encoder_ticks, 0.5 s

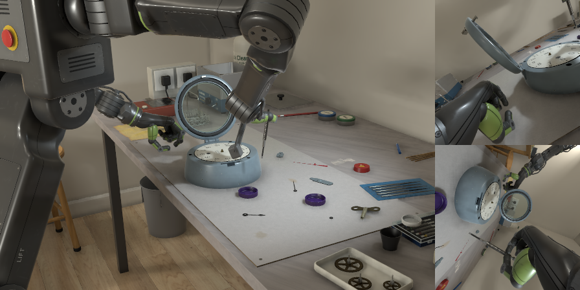R joints 97 85 -147 125 108 30 -116, 422 -305 180, 91 -19 -38, 20 98 -1, 0, tips 18 36 106, 19 53 107, 6 45 63, -11 43 56, -22 42 51. L joints 49 40 -96 98 -13 -25 92, 449 45 25, 16 -34 -93, -83 47 -31, 3, tips 17 -34 107, 18 -60 107, 6 -43 74, -10 -40 66, -21 -39 59. Torso joints 471. Base. Camera -638 -989 554, 74 59 -33, 61 -79 -4
3152,3013,376,3470,3279,2392,724,0,18,36,106,19,53,107,6,45,63,-11,43,56,-22,42,51,2608,2506,951,3166,1899,1763,3098,3,17,-34,107,18,-60,107,6,-43,74,-10,-40,66,-21,-39,59,471,0,0,2048

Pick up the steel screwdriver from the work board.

2850,2766,575,3465,3442,2800,477,0,18,40,105,20,48,104,6,45,63,-11,43,56,-22,42,51,2607,2507,951,3169,1898,1761,3098,3,17,-34,107,18,-60,107,6,-43,73,-10,-40,66,-21,-39,59,471,0,0,2048
